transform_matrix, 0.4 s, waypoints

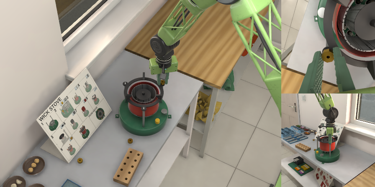R 762 -174 170, 0 0 -100, 74 67 0, 20. Base. Camera 246 886 1445, 33 -57 -75, -86 -51 0
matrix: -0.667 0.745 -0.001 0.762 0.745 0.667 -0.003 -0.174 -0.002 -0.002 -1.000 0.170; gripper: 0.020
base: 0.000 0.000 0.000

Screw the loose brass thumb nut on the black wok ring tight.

matrix: -0.071 0.997 -0.002 0.762 0.997 0.071 -0.002 -0.174 -0.002 -0.002 -1.000 0.170; gripper: 0.010
